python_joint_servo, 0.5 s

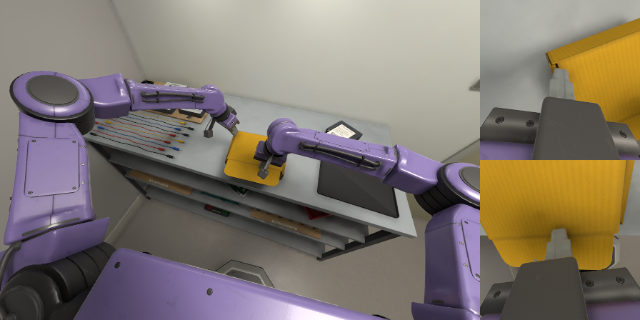R joints 92 26 85 102 -74 -85 105, 494 15 967, 21 20 -96, -1 -98 -21, 0. L joints 120 32 45 88 -49 -48 19, 629 154 982, 33 -26 -91, -54 -84 5, 0. Torso joints 769. Base. Head 13 53. Camera 123 17 1477, 59 13 -80, 22 -98 0
right.servo_j([1.610, 0.445, 1.481, 1.784, -1.288, -1.483, 1.836])
right.gripper.move(0.000)
left.servo_j([2.099, 0.563, 0.779, 1.532, -0.849, -0.834, 0.333])
left.gripper.move(0.000)
torso.move(0.769)
base.move(0.000, 0.000, 0.000)
head.move(0.219, 0.925)

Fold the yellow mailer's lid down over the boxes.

right.servo_j([1.602, 0.446, 1.477, 1.785, -1.300, -1.476, 1.836])
left.servo_j([1.851, 0.311, 0.961, 1.026, -0.638, -1.164, -0.092])
head.move(0.217, 0.923)
